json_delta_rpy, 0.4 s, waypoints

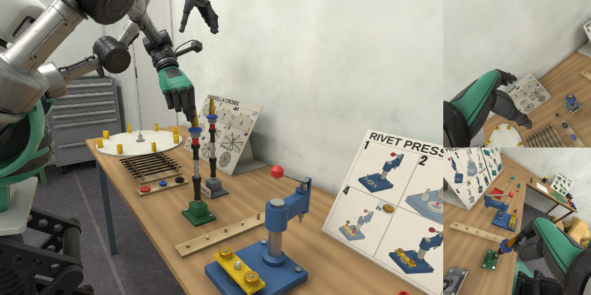R 464 -81 302, 16 -3 -99, -5 -100 2, 0, tips 14 45 120, 17 53 124, 7 45 62, -10 43 56, -22 42 51. L 595 157 536, 0 0 -100, -100 0 0, 96, tips 15 12 123, 21 -106 124, 4 -106 125, -13 -107 122, -28 -104 102. Base. Camera 211 -779 468, 42 85 -32, 90 -44 -1

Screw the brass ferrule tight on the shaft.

{"right": {"position": {"x": 13.0, "y": 0.5, "z": 1.7}, "rotation": {"roll": 0.8, "pitch": -0.8, "yaw": 0.0}, "grip": 0.11, "thumb": {"thumb_x": 0.8, "thumb_y": -19.4, "thumb_z": 3.0}, "index": {"index_x": -1.1, "index_y": 16.4, "index_z": 3.0}, "middle": {"middle_x": 0.0, "middle_y": -2.4, "middle_z": 8.7}, "ring": {"ring_x": 0.1, "ring_y": -2.6, "ring_z": 9.5}, "little": {"little_x": 0.9, "little_y": -2.3, "little_z": 7.2}}, "left": {"position": {"x": 3.9, "y": 0.0, "z": -1.9}, "rotation": {"roll": 0.0, "pitch": 0.2, "yaw": 0.0}}, "base": {"forward": 0.2, "left": 0.1, "turn_left": 0.0}}
